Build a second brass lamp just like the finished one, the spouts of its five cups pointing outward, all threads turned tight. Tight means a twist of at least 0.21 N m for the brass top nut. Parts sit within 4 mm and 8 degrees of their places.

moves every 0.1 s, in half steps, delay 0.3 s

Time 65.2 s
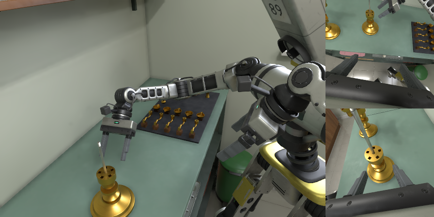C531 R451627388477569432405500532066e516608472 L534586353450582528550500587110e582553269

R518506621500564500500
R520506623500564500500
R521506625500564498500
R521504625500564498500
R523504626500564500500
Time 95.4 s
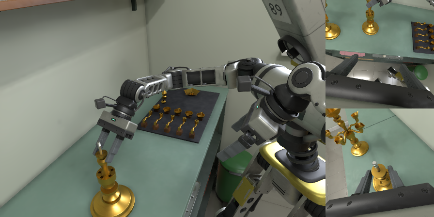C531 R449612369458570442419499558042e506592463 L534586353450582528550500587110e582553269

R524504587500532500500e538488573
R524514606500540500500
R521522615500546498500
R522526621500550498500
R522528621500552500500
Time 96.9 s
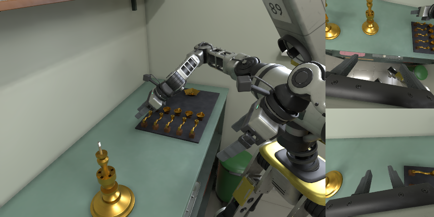C531 R469625454429569514519500598042e547575507 L534586353450582528550500587110e582553269

R532526621500552500500
R534526623500552498500
R534526621500550500500
R534524619500550500500
R534526619502552498500
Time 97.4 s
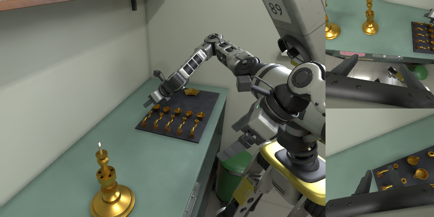C531 R476631484442570542559500581042e556570509 L534586353450582528550500587110e582553269

R534526619502552500500
R535526615500550500500
R535528609500548500500
R530534590500540500500
R522540567500530500500
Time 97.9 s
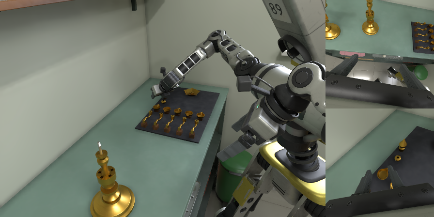C531 R485638517468569565590500545042e560566510 L534586353450582528550500587110e582553269

R513540540500518500500
R506538519500508500500
R501526508500504500500
R500514502
R500506500
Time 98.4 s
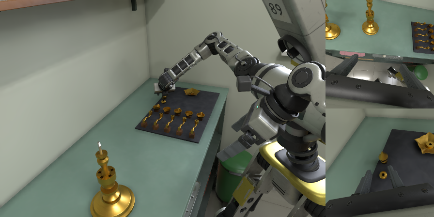C531 R492648538491570571599500513042e556569510 L534586353450582528550500587110e582553269

hold
hold
hold
R500504498
R502510498
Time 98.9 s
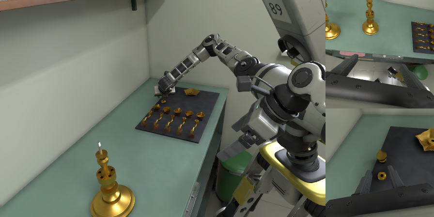C531 R493652540492570571599500511042e554571509 L534586353450582528550500587110e582553269

R502522500
R502528500
R502530500
R500528500
R500520500
R500510500
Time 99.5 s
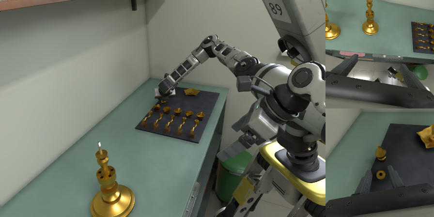C531 R493656539492570571599500511042e553572509 L534586353450582528550500587110e582553269

R500504498
hold
R500500500
hold
R500500500500500500460
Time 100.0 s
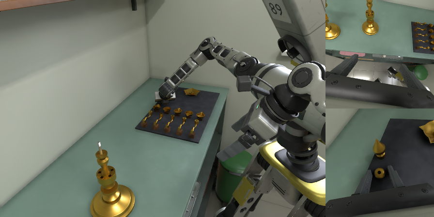C531 R493660539492570571599500511042e551574508 L534586353450582528550500587110e582553269

R500500500500500500460
R500500500500500500471
hold
R500498500
R500492500
R500484500
R497470492500498500500
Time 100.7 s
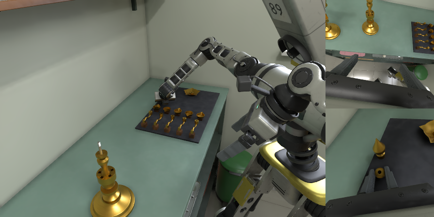C531 R493660539492570571599500511026e551574508 L534586353450582528550500587110e582553269

R494456481500496500500
R489446460502492500500
R483444440502488500500
R476448417500484500500
R472454400500482500500
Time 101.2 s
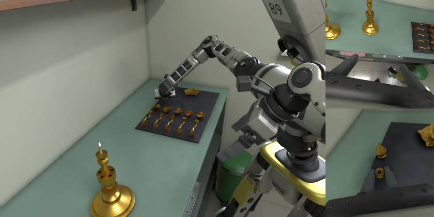C531 R492653536490570571599500513026e554570509 L534586353450582528550500587110e582553269

R470458392502480502500
R469460390502480502500
R469458392500480502500
R469458392500480500500
R471458390500480500500
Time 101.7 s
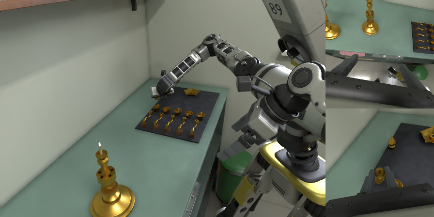C531 R486641514479569569596501528026e553571509 L534586353450582528550500587110e582553269

R469460390500478502500
R469460390500478502500
R470458392500480502500e432536458
R473462404502482502500e437528456
R478468417502484502500e444514459
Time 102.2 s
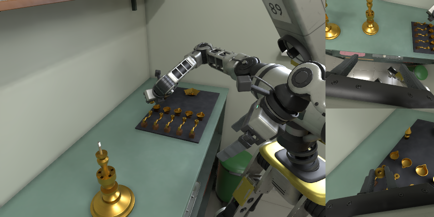C531 R477628481464569563588502548026e538582503 L534586353450582528550500587110e582553269

R479474421500486500500e446494459
R478470417498484500500e445474453
R474464410500484500500e442458447
R473462402500482502500e441456437
R472460394500480502500e444464429
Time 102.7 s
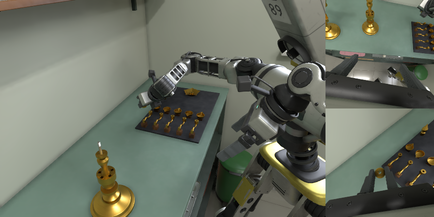C531 R471620459454568558580503560026e525585493 L534586353450582528550500587110e582553269

R471458388498478502500e451454422
R471458386498478502500e459432421
R471456388500478502500e469422418
R471456388500480502500e480418415
R471458388498480502500e486434414
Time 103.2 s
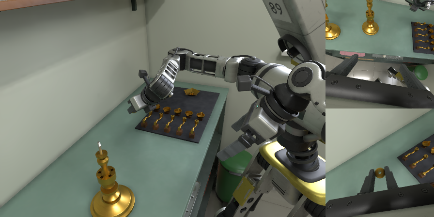C531 R464609431445568549568504573026e510574475 L534586353450582528549500587110e582553269

R471456388498478502500e490458416
R473458388500478502500
R473462390500480502500
R474472398498482502500
R477484409498486500500
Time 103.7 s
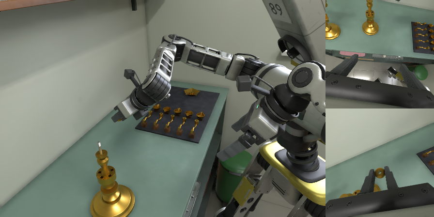C531 R456597401435567537553505585026e504556452 L534586353450582528549500587110e582553269

R482496429500490500500
R488504450
R491508471
R496506483
R499504494
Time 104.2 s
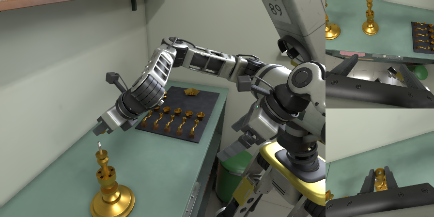C531 R449591375431567528541505591026e504554431 L534586353450582528549500587110e582553269

R500502498
hold
hold
R502504498
R502508498
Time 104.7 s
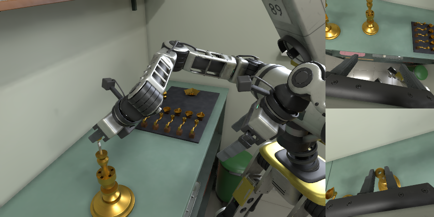C531 R448592371430566527540505591026e504555426 L534586353450582528550500587110e582553269

R502516498
R502520500
R502520502
R502520502
R502520500500500498500
R502520500502500496500
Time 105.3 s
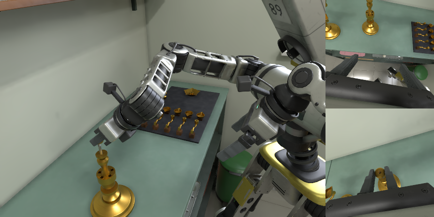C531 R449595370430566527540505591026e503557426 L534586353450582528550500587110e582553269

R502512500
hold
hold
R502504500500500496500
R502512500503500492500
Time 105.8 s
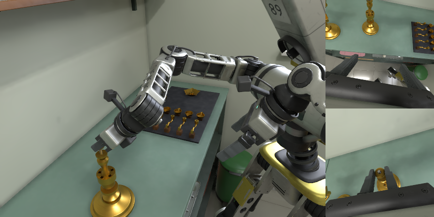C531 R448600371431567527540504592026e503559426 L534586353450582528550500587110e582553269

R500520500505500493500
R500524500505500495500
R500520500502500496500
R500512500
R500506498
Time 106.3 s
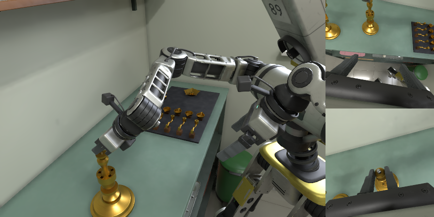C531 R448603371434569529540500592026e503560425 L534586353450582528550500587110e582553269

hold
hold
R500502500
R500502500500500500510
R500502500500500500509
hold
